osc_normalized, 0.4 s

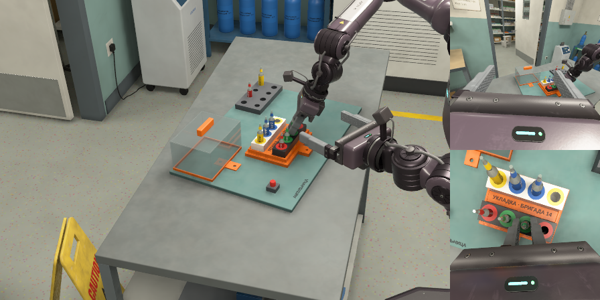R 508 -219 73, 43 1 -90, 1 -100 0, 19. L 425 220 375, 73 -68 -7, -69 -73 -3, 110. Base. Camera 454 1279 1087, 14 -80 -59, -99 -13 -5

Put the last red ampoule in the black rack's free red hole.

[-0.002, 0.000, 0.086, 0.000, 0.000, 0.000, 0.47, 0.000, 0.000, 0.000, 0.000, 0.000, 0.000, -1.00, 0.000, 0.000, 0.000]
